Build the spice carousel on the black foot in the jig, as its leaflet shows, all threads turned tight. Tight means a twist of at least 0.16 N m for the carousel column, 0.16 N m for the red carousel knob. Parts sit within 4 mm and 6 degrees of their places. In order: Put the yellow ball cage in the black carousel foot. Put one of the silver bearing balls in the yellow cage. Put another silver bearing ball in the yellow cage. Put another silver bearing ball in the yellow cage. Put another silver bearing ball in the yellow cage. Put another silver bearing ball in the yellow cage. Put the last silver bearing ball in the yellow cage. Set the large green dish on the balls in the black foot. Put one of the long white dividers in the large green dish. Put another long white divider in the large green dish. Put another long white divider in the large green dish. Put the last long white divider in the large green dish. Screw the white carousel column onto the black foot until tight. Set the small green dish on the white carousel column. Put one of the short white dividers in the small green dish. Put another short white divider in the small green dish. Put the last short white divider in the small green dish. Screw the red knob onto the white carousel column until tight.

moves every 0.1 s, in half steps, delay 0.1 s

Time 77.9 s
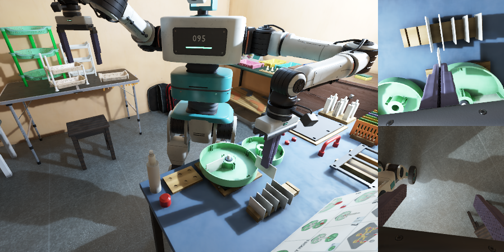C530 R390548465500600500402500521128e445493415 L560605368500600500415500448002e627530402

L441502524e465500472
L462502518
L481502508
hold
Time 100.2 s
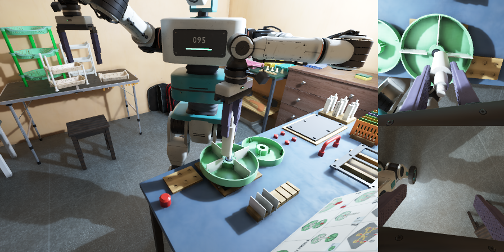C530 R390547465500600499402500521128e445493415 L536587387500600499430499428037e610524390

L508500503
hold
hold
L500508500
L500514498
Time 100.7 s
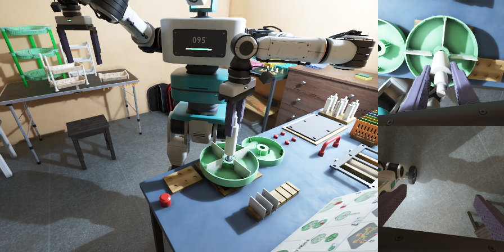C530 R390548465500600499402500521128e445494415 L538587388500600500431500428037e613524392

L500516498
L500516498
L500518500
L500516500
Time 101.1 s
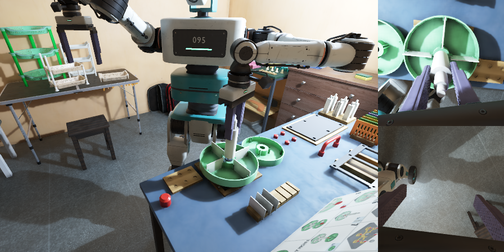C530 R390548465500600499402500521128e445494415 L538591388500600500431500428037e613526392

L500510500
hold
hold
L500506498500544500500
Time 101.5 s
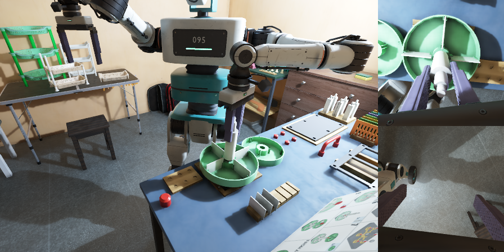C530 R390548465500600499402500521128e445493415 L538593388500600500431500428037e613527392

L500506498500590500500
L500506498500604500500
L500506500500606500500
L500504500500608500500e498494498
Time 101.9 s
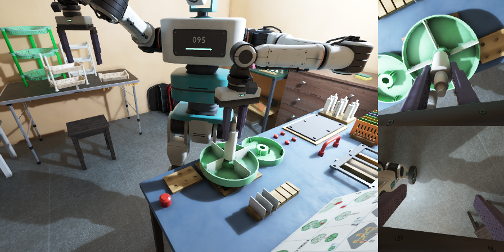C530 R390548465500600499402500521128e445494415 L538593388500600500402500482037e613527392

L500504500500608500500
L500504500500606500500
L500504500500606500500
L500504500500608500500
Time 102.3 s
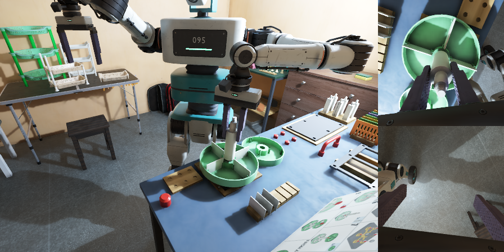C530 R390548465500600499402500521128e445494415 L538593388500600500419500559037e613527392

L500504500500608500500
L500504500500608500500e498496498
L500504502500608500500
L500504502500606500500
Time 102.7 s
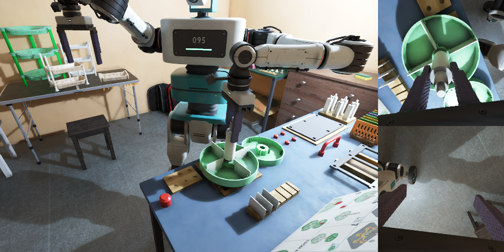C530 R390548465500600499402500521128e445494415 L538593388500600500488500599037e613527392

L500504502500606500500
L500504502500608500500
L500504500500608500500
L500504500500608500500e502498500
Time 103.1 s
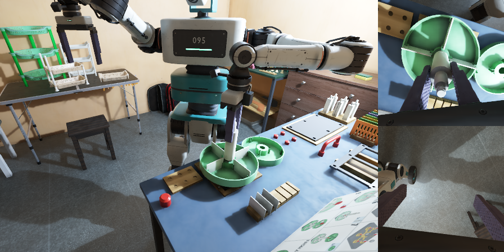C530 R390548465500600499402500521128e445494415 L538593388500600500563500577037e613528391

L500504500500608500500
L500504500500606500500
L500504500500606500500
L500504500500608500500
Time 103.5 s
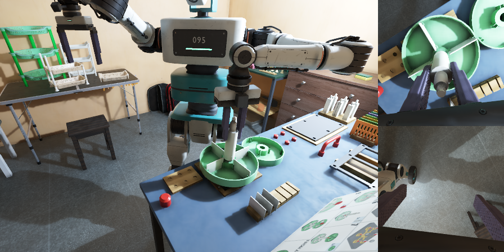C530 R390548465500600499402500521128e445494415 L538593388500600500600500508037e613527391

L500504500500608500500e502496500
L500502500500608500500
L500502500500608500500
L500502500500606500500
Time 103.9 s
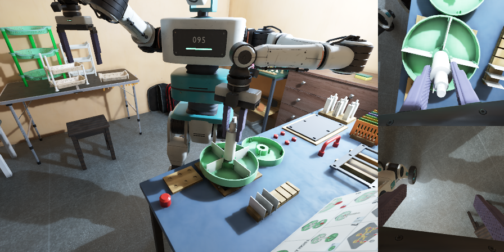C530 R390548465500600499402500521128e445493415 L538593388500600500574500433037e613527392

L500502500500598500510
L500502500500562500500
L500502500500524500500
hold
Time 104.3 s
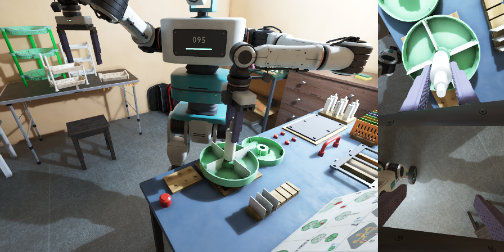C530 R390548465500600499402500521128e445493415 L538593388500600500526500403037e613528392

hold
hold
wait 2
L500500500500452500500e504494500
L500500500500406500500
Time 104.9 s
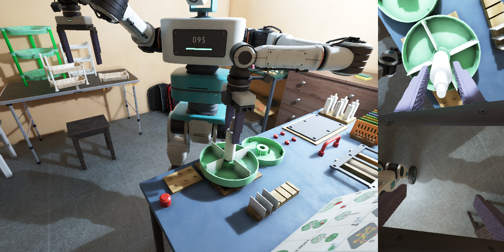C530 R390548465500600499402500521128e445493415 L538593388500600500525500403047e613528392

L500500500500392500500
L500500500500392500500
L500500500500392500500
L498500500500390500500e500494498
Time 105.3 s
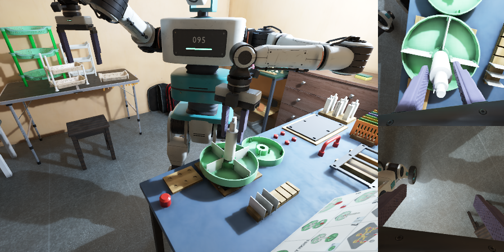C530 R390548465500600499402500521128e445493415 L538593388500600500585500447047e613528392

L498500500500390500500
L500500500500390500500
L500500500500390502500
L500500500500392502500
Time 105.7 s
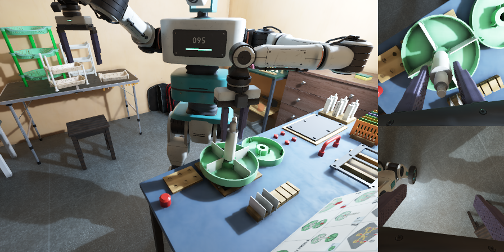C530 R390548465500600500402500521128e445494415 L538593388501600500596500528047e613527391

L500500500500392500500
L500500500500390500500e502496500
L500500500500390500500
L500500500500392500500
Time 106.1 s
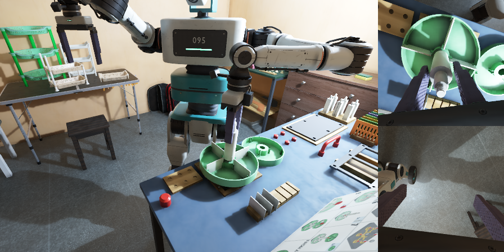C530 R390548465500600499402500521128e445494415 L538593388500600500543500590047e613528392

L500502500500392500500
L500502500500390500500e502498500
L500500500500390500500
L500498500500392500500
